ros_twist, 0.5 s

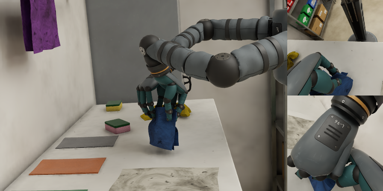R 499 53 115, -1 14 -99, 71 70 9, 0, tips 18 40 124, 21 55 126, 6 54 127, -13 47 121, -28 49 110. L 441 101 114, 18 17 -97, 68 69 24, 1, tips 16 -34 124, 21 -50 126, 8 -50 124, -13 -47 122, -27 -48 109. Camera 380 1201 401, 13 -97 -19, -99 -11 -8

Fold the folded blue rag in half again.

right_twist: {linear: {x: 0.000, y: 0.000, z: 0.000}, angular: {x: 0.00, y: 0.00, z: 0.00}}
right_gripper: {position: 0.000}
right_thumb: {thumb_x: 0.000, thumb_y: 0.000, thumb_z: 0.000}
right_index: {index_x: 0.000, index_y: 0.000, index_z: 0.000}
right_middle: {middle_x: 0.000, middle_y: 0.000, middle_z: 0.000}
right_ring: {ring_x: 0.000, ring_y: 0.000, ring_z: 0.000}
right_little: {little_x: 0.000, little_y: 0.000, little_z: 0.000}
left_twist: {linear: {x: 0.000, y: 0.000, z: 0.000}, angular: {x: 0.00, y: 0.00, z: 0.00}}
left_gripper: {position: 0.000}
left_thumb: {thumb_x: 0.000, thumb_y: 0.000, thumb_z: 0.000}
left_index: {index_x: 0.000, index_y: 0.000, index_z: 0.000}
left_middle: {middle_x: 0.000, middle_y: 0.000, middle_z: 0.000}
left_ring: {ring_x: 0.000, ring_y: 0.000, ring_z: 0.000}
left_little: {little_x: 0.000, little_y: 0.000, little_z: 0.000}
